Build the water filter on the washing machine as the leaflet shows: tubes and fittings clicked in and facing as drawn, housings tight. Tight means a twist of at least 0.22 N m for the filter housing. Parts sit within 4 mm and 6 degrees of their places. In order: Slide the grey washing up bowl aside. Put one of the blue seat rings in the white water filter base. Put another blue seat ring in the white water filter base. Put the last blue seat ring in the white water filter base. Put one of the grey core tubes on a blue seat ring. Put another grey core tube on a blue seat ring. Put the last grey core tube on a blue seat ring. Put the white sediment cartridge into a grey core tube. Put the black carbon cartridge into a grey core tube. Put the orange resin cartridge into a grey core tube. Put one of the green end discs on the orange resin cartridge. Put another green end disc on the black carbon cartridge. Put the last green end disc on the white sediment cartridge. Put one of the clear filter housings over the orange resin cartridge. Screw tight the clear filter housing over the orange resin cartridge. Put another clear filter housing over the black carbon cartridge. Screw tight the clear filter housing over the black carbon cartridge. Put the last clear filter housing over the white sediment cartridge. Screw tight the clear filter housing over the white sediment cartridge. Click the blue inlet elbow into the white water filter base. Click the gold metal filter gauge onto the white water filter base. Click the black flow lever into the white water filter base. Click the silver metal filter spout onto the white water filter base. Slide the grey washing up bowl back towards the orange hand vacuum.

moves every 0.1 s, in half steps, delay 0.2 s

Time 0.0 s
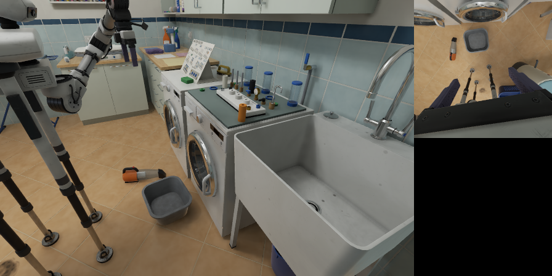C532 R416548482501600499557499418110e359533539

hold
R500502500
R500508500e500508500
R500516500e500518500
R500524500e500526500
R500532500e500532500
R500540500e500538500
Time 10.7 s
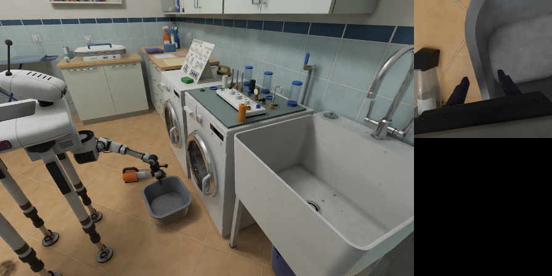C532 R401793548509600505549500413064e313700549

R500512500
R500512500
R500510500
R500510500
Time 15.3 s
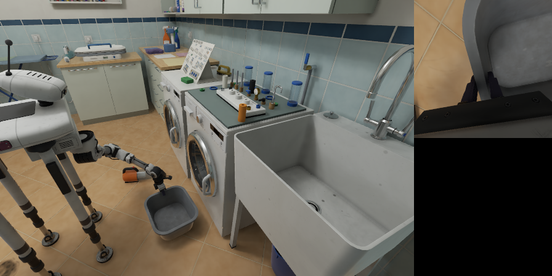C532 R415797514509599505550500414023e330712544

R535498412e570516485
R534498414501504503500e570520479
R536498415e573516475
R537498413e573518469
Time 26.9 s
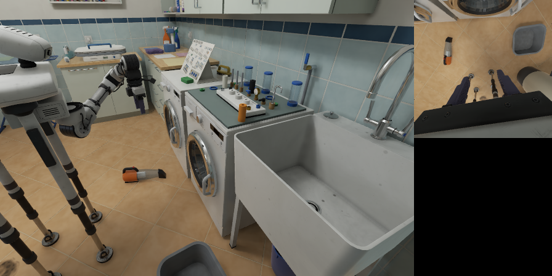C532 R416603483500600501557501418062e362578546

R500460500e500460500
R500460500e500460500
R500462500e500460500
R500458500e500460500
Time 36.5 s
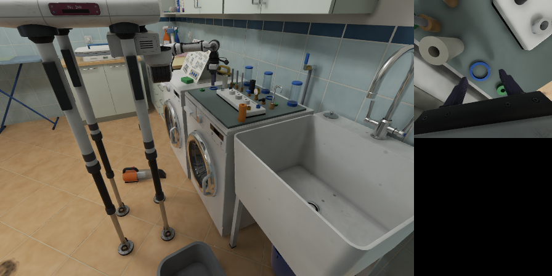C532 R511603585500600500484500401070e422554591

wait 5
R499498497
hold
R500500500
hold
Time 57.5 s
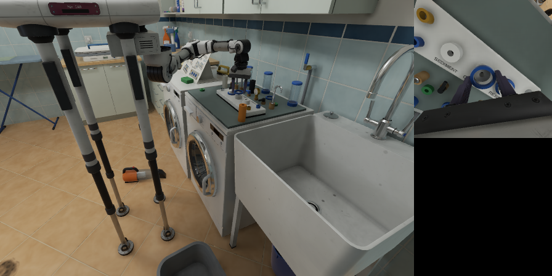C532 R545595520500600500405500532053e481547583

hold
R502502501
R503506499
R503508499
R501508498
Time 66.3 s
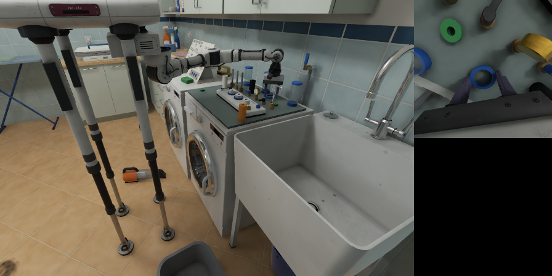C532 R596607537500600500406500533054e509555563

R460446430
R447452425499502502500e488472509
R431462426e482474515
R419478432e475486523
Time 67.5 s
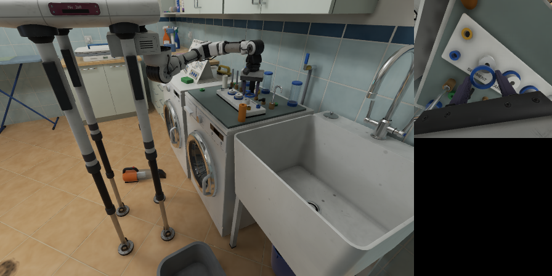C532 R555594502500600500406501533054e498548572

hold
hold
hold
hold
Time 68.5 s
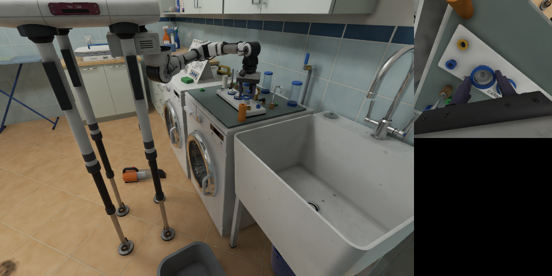C532 R552596500500600500406500533054e498548572

R500510500
R500510500
R502512501
R500512500
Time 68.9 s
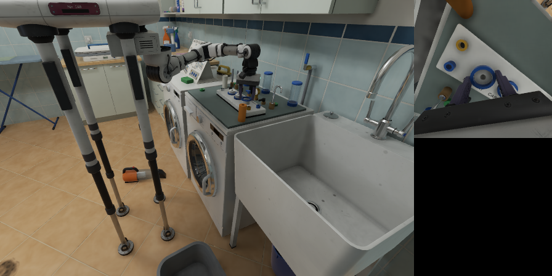C532 R552598500500600499406500533054e498549573

R500510500
R500510500
R500510500
R500512500
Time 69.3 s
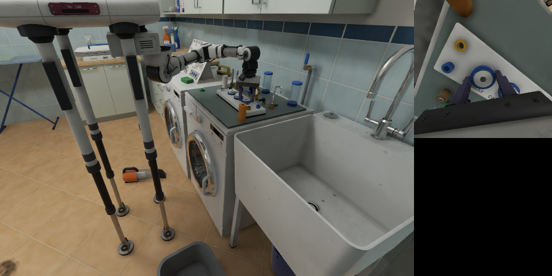C532 R552601500500600499406500533054e498551573

R500512500
R500510500
R500508500
hold
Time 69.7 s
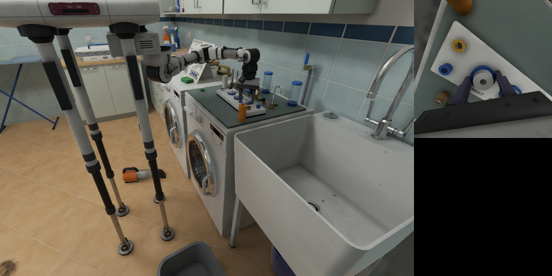C532 R552603500500600500406500533054e498552573

R500500500
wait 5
R500500500500500500513
hold
hold
hold
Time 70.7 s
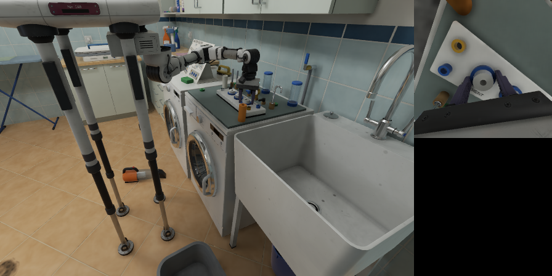C532 R552603500500600500406500533054e498552573

hold
hold
R500494500
R500478500
R500466504
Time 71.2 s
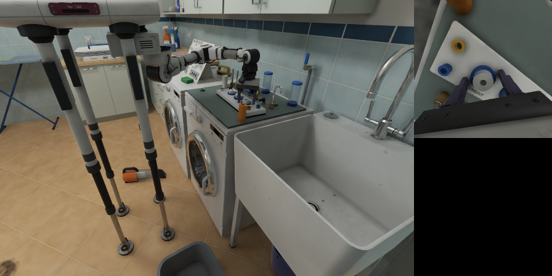C532 R552603500500600500406500533067e498552573

R500464511
R499466525
R499468544
R499468566e457486529
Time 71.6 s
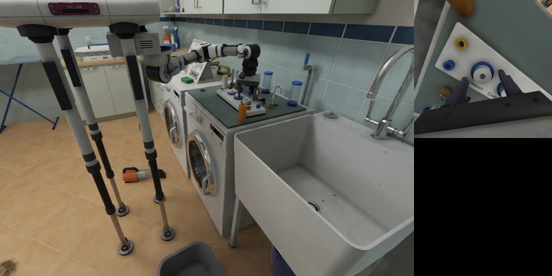C532 R552596502500600499406500533067e497549574

R499466585e447486534
R497466595e438478535
R498468599e434462529
R497470601e438468524
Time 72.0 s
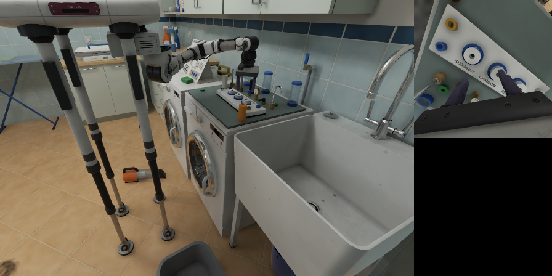C532 R552589517500600499406500533067e486546580

R499474602e445486522
R499476602e453494519
R498478604e451472512
R498480604e454472509
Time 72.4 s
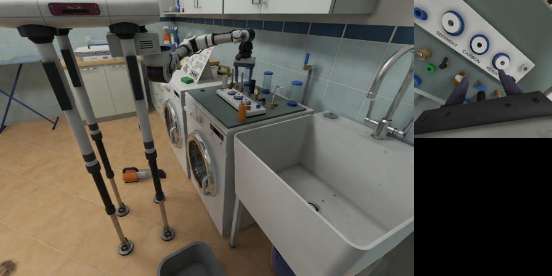C532 R552583540500600499406500533067e473541585

R498482604e463486508
R499486602e474498507
R500488594e476500506
R498492582e485504505
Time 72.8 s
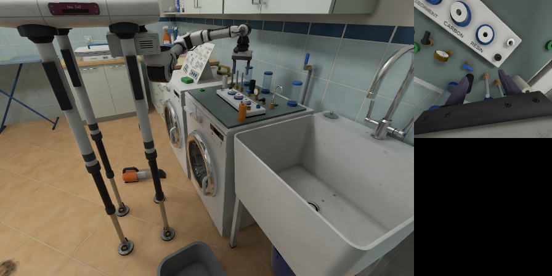C532 R551578562500600499406500533067e465538587

R498494570e490502503
R500498558e493500502
R499500542
R501502526
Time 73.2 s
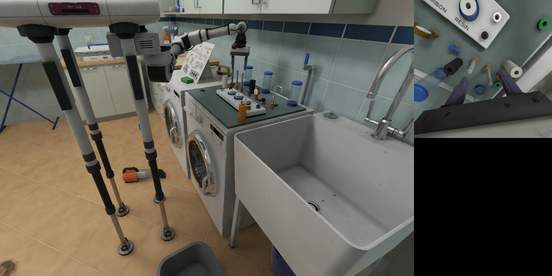C532 R551577580500600499406500533067e463538588

R500502511
R499502502500498500500
R500500500
hold
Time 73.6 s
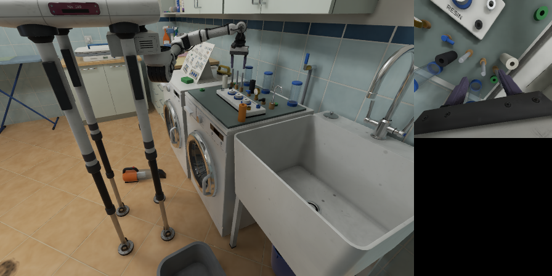C532 R551577584500600500406500533067e462539588

hold
R500518500502500501463
R500536500
R501544503
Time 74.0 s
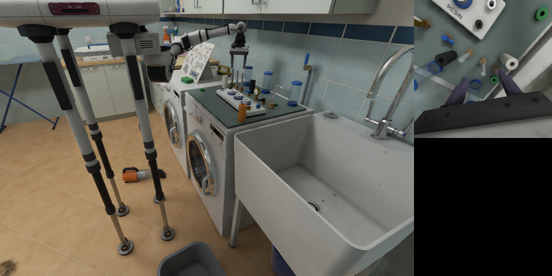C532 R551579584500600500405500533067e462539588

R502544501
R500534500e492512504
R500524500
R500512500
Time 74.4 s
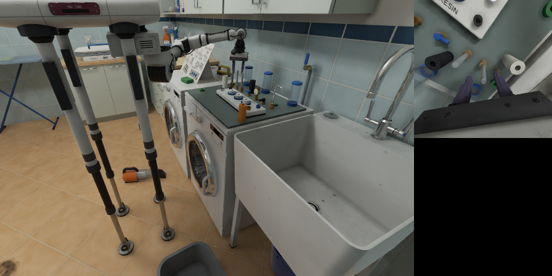C532 R551588585500600500405500532032e462544590

hold
hold
hold
R500498500500502500470
hold
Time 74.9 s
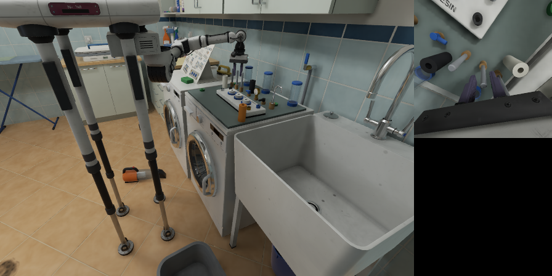C532 R551589585500600500405500532030e462544590

R500500500
hold
hold
hold
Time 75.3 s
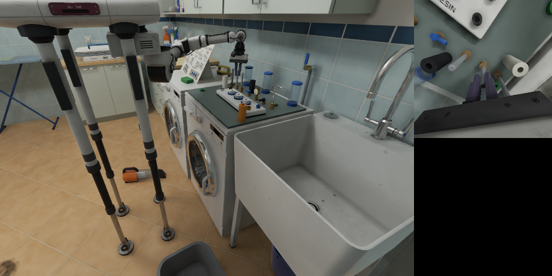C532 R551589585500600500406500533011e462544590

R500494500
R500482500
R500470500501500498500
R500462500
R499464497
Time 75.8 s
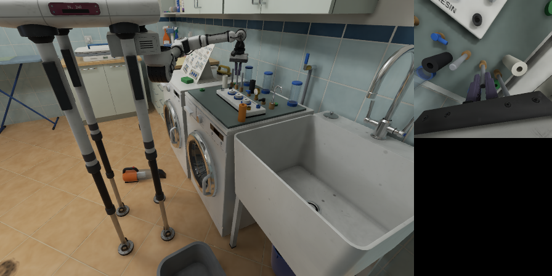C532 R551586585500600500406500533011e462543589

R498470489
R493478474e497482497
R489484455e492482497
R482486438e490486498
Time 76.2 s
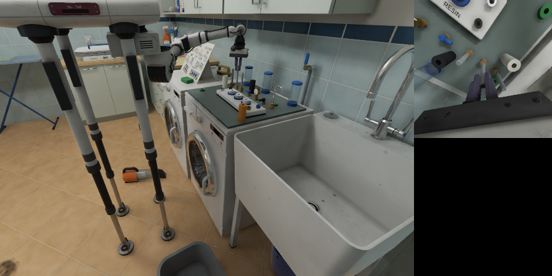C532 R551579583501600501406500533011e461540589

R477482423e490486498
R474480414e492484497
R474482409497500501500e500484496
R475486412e505482493
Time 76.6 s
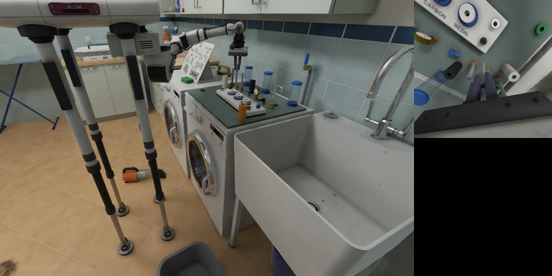C532 R546575568501600501406501533011e459536588

R478488420
R481492431
R485494443
R488500457
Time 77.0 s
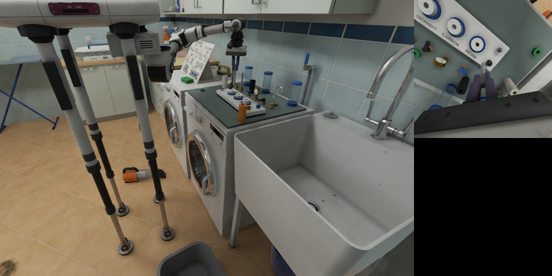C532 R541572550501600500406501533011e460533587

R490504469
R494504481
R499500491
hold
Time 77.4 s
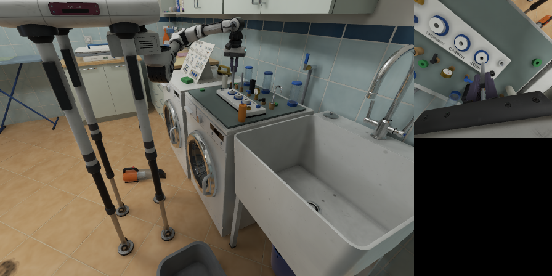C532 R538573541500600500406500533011e462533586

R500500500
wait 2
R498502499
R498504495e499494497
R499506491
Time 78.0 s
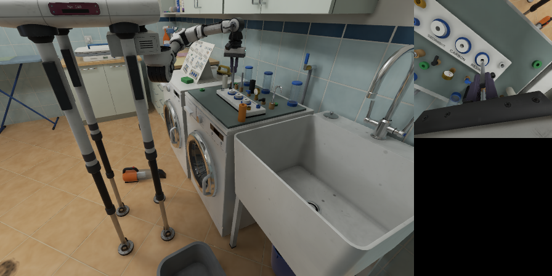C532 R538573541500600500406500533011e462533586

R499506491
R498508493499500502500
R497510497
R498512499
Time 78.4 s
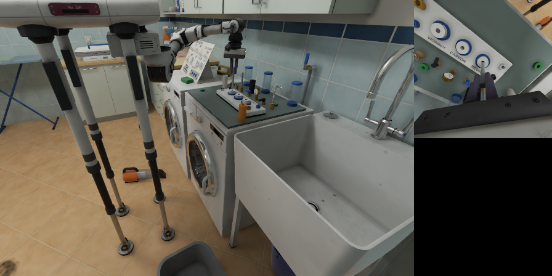C532 R538574539500600500406500533011e462532586

R500512500
R500512500
R500512500
R500510500
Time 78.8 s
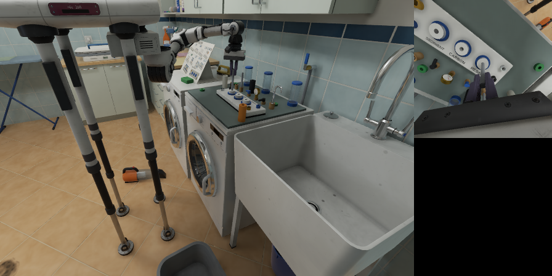C532 R538577539500600500406500533011e462534587

R500510500
R500512500
R500512500
R500510500
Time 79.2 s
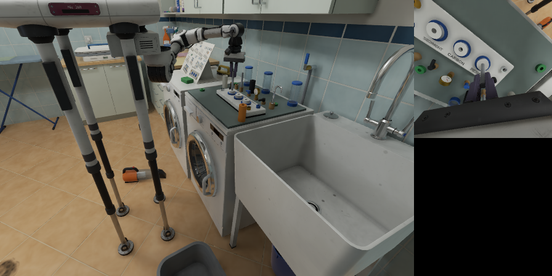C532 R538579539500600499406500533011e462535587

R500510500
R500512500
R500514500e497498501
R500518500
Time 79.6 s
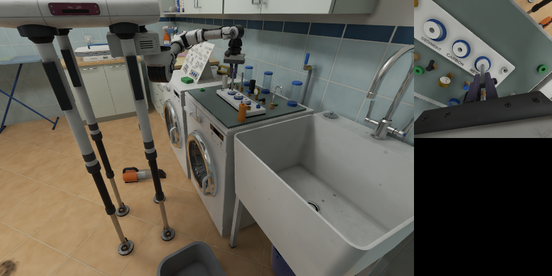C532 R538581539500600500406500533011e463536587

R500522500
R502502501500500500500
R502502501499500502500
hold
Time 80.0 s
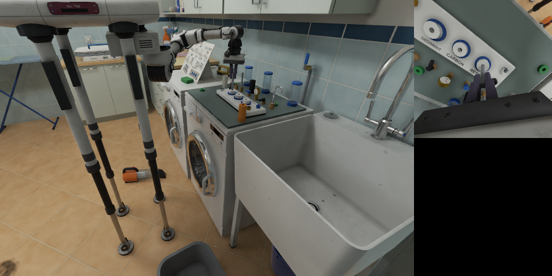C532 R538581539500600500406500533011e462535587

R500502500
hold
hold
R500498500
R500496500
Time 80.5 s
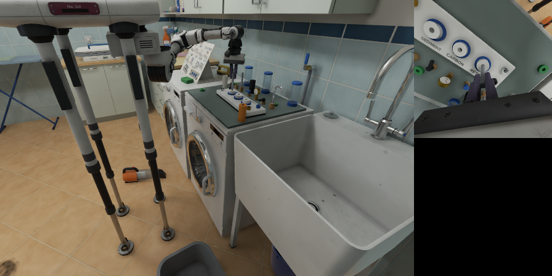C532 R538581539500600500406500533011e462535587

hold
hold
R500500500
hold
hold
hold
R500500500500500500519
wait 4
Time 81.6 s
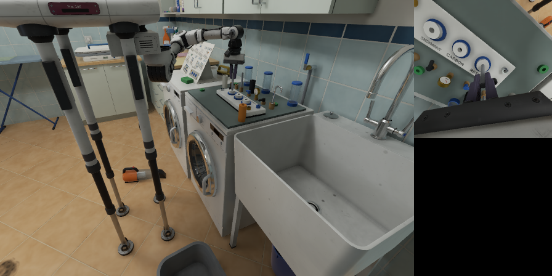C532 R538581539500600500406500533016e462535587

hold
R500492500
R500472500
R500458500
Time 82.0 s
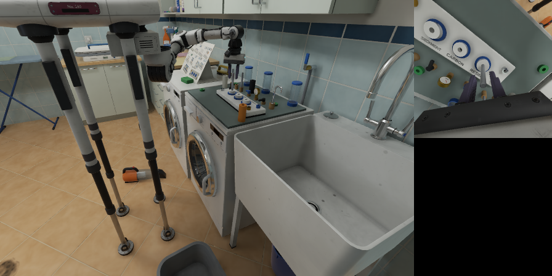C532 R538581539500600500406500533030e462535587

R499456502
R501464509e498480493
R503476527499500502500e492486497
R505488549e486500503
